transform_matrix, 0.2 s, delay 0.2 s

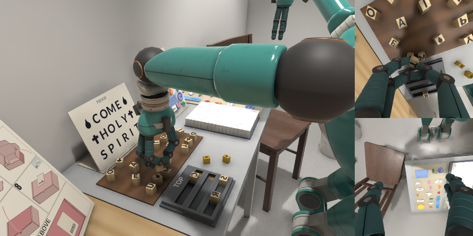R 327 -216 1043, 0 0 -100, 0 100 0, 126, tips 0 -75 146, 12 74 147, -12 74 147. L 473 444 849, 0 1 -100, -39 -92 -1, 0, tips 0 13 146, 12 -15 147, -12 9 131. Base. Camera 195 842 1223, 43 -77 -47, -88 -47 -4
right matrix: -1.000 0.000 0.001 0.327 0.000 1.000 -0.002 -0.216 -0.001 -0.002 -1.000 1.043; gripper: 0.126; thumb: 0.000 -0.075 0.146; index: 0.012 0.074 0.147; middle: -0.012 0.074 0.147
left matrix: 0.922 -0.386 0.004 0.473 -0.386 -0.922 0.008 0.444 0.001 -0.009 -1.000 0.849; gripper: 0.000; thumb: 0.000 0.013 0.146; index: 0.012 -0.015 0.147; middle: -0.012 0.009 0.131
base: 0.000 0.000 0.000

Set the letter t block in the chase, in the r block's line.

right matrix: -1.000 0.000 0.001 0.328 0.000 1.000 -0.002 -0.216 -0.001 -0.002 -1.000 1.043
left matrix: 0.968 0.250 -0.005 0.435 0.250 -0.968 0.016 0.455 -0.001 -0.016 -1.000 0.850; thumb: 0.000 0.005 0.142; index: 0.012 -0.010 0.145; middle: -0.012 0.011 0.130
